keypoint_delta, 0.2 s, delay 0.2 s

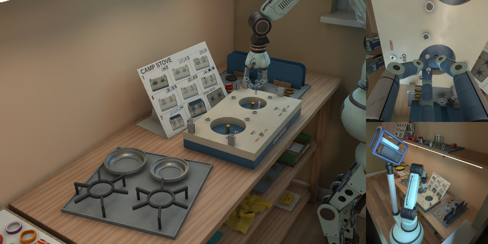R 263 708 1516, 1 100 1, -55 0 83, 1, tips 0 -6 145, 8 5 146, -9 5 146. Base. Camera 1714, -2 49 87, 100 4 0

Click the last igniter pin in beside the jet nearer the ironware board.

R447527426508500486492500511t500518488i476489482m526486480 B500500500
